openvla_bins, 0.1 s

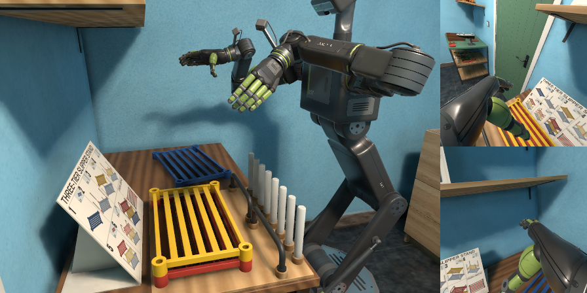R -95 -298 1196, -57 76 -32, -81 -46 36, 96, tips 15 -36 106, 21 130 107, 4 130 108, -13 131 104, -31 125 83. L 40 -129 803, -71 64 30, 11 -32 94, 96, tips 15 12 123, 21 -106 124, 4 -106 125, -13 -107 122, -28 -104 102. Base. Camera 591, -2 -94 -34

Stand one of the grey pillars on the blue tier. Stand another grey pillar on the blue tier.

128 128 128 128 128 128 255 128 128 128 128 128 128 128 128 128 128 128 128 128 128 128 127 130 133 128 137 126 255 128 128 128 128 128 128 128 128 128 128 128 128 128 128 128 128 128 128
